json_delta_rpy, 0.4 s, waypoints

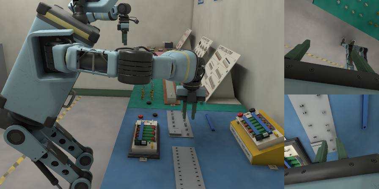R 556 -303 863, 0 0 -100, 97 -24 0, 24. L 365 446 1071, 0 0 -100, 0 -100 0, 110. Base. Camera 220 -1155 1257, 16 93 -32, 99 -16 2

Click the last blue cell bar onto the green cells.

{"right": {"position": {"x": 85.4, "y": 26.7, "z": -10.0}, "rotation": {"roll": -0.3, "pitch": 0.0, "yaw": 0.9}}, "left": {"position": {"x": 0.7, "y": -0.2, "z": 0.4}, "rotation": {"roll": -0.1, "pitch": -0.1, "yaw": 0.0}}, "base": {"forward": 0.0, "left": 0.2, "turn_left": 0.0}}
